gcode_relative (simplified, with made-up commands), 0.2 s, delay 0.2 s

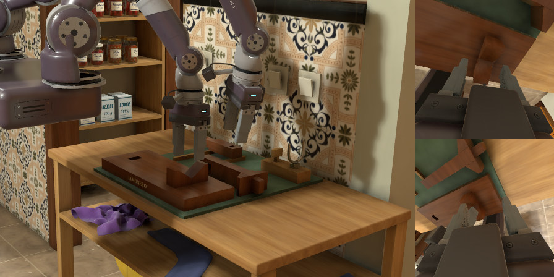R 407 -312 1063, -2 20 -98, -33 -93 -18, 61. L 359 -199 991, -6 -7 -100, 12 -99 6, 60. Base. Camera -572 -1383 1445, 62 74 -27, 77 -64 3

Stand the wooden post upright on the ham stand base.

T1 G91 G1 X0.8 Y9.8 Z12.6 A-3.5 B-1.0 C5.8 S61.2
T2 G91 G1 X10.6 Y6.5 Z0.5 A-3.1 B3.4 C6.0 S59.6
